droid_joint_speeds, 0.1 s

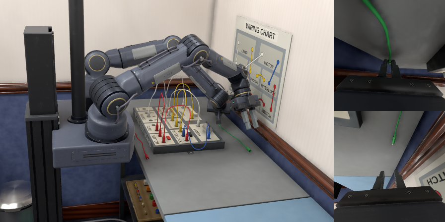R joints -18 70 0 52 -57 78 -64, 647 -144 131, 14 -58 -81, 97 23 0, 28. L joints -4 78 5 60 -91 67 -54, 674 245 25, 34 69 -64, -90 44 0, 11. Torso joints 533. Base. Camera -101 -1431 750, 27 89 -37, 96 -27 6

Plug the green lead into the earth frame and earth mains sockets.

[0.00, 0.03, 0.01, -0.03, -0.01, -0.02, -0.05, 0.75, 0.14, -0.27, 0.30, -0.02, 0.47, 0.04, -0.44, 1.00, 0.000, 0.000, 0.000, 0.00]
